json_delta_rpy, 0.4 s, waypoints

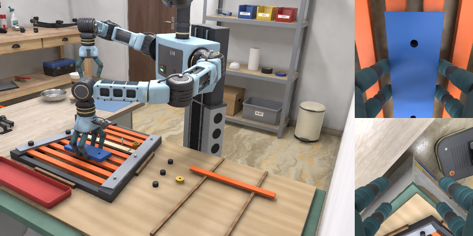R 400 -241 198, 0 0 -100, -94 34 0, 60, tips 19 -38 131, 19 38 131, -19 37 131, -19 -38 131. L 580 212 56, 0 1 -100, 90 43 0, 50, tips 19 33 130, 19 -33 131, -19 -33 131, -19 33 131. Base. Camera 903 1178 587, -54 -75 -38, -82 57 4

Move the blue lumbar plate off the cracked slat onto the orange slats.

{"right": {"position": {"x": 0.2, "y": -0.2, "z": -0.1}, "thumb": {"thumb_x": 0.0, "thumb_y": -0.2, "thumb_z": 0.0}, "index": {"index_x": 0.0, "index_y": -0.2, "index_z": 0.7}, "middle": {"middle_x": 0.0, "middle_y": 0.4, "middle_z": 0.0}, "ring": {"ring_x": 0.0, "ring_y": -0.4, "ring_z": 0.0}}, "left": {"position": {"x": 0.1, "y": -0.3, "z": -0.8}, "grip": 0.46, "thumb": {"thumb_x": 0.0, "thumb_y": 2.3, "thumb_z": 0.0}, "index": {"index_x": 0.0, "index_y": -2.2, "index_z": 0.0}, "middle": {"middle_x": 0.0, "middle_y": -2.2, "middle_z": 0.0}, "ring": {"ring_x": 0.0, "ring_y": 2.2, "ring_z": 0.0}}}
